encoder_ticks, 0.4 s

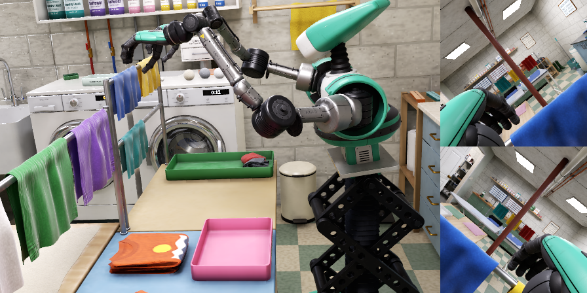R joints 111 14 -60 73 40 -78 44, 646 3 492, 55 6 -83, 83 11 55, 39, tips 15 20 124, 21 74 125, 4 74 125, -13 74 122, -28 76 109. L joints 97 35 -36 74 55 -73 10, 669 232 493, 53 -14 -83, -81 21 -55, 38, tips 15 -20 124, 21 -73 126, 4 -74 125, -13 -74 122, -27 -76 109. Torso joints 257. Base. Camera 359 1715 675, 6 -96 -29, -100 -4 -8
3309,2202,1370,2884,2508,1156,2554,39,15,20,124,21,74,125,4,74,125,-13,74,122,-28,76,109,3155,2448,1644,2893,2678,1217,2157,38,15,-20,124,21,-73,126,4,-74,125,-13,-74,122,-27,-76,109,257,0,0,2048

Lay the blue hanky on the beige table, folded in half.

3331,2083,1356,2669,2475,1263,2516,38,15,20,124,21,74,125,4,74,125,-13,74,122,-28,76,109,3193,2391,1637,2737,2669,1284,2075,38,15,-20,125,21,-73,126,4,-73,125,-13,-74,122,-27,-76,109,257,0,0,2048
